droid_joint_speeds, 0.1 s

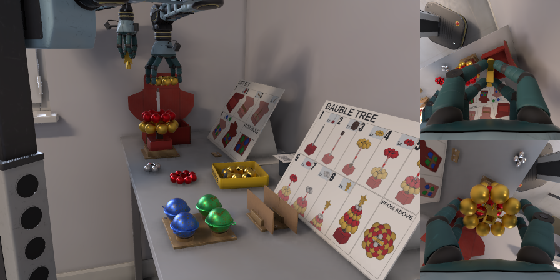R joints 92 29 -99 96 -89 82 83, 469 -81 1050, -1 0 -100, -96 28 1, 96, tips 19 -56 132, 19 57 132, -19 57 132, -19 -56 132. L joints 83 31 -72 80 -99 103 70, 545 158 1130, -1 0 -100, 92 39 -1, 5, tips 19 12 130, 19 -9 130, -19 -11 130, -19 10 130. Torso joints 824. Base. Camera -596 -904 1168, 83 49 -25, 51 -86 0

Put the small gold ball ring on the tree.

[-0.04, -0.22, 0.03, -0.24, 0.01, 0.01, 0.03, 0.27, 0.000, 0.000, 0.000, 0.000, 0.000, 0.000, 0.000, 0.000, 0.000, 0.000, 0.000, 0.000, 0.00, 0.00, 0.00, 0.01, 0.00, 0.00, 0.01, 1.00, 0.000, 0.000, 0.000, 0.000, 0.000, 0.000, 0.000, 0.000, 0.000, 0.000, 0.000, 0.000, 0.000, 0.000, 0.000, 0.00]
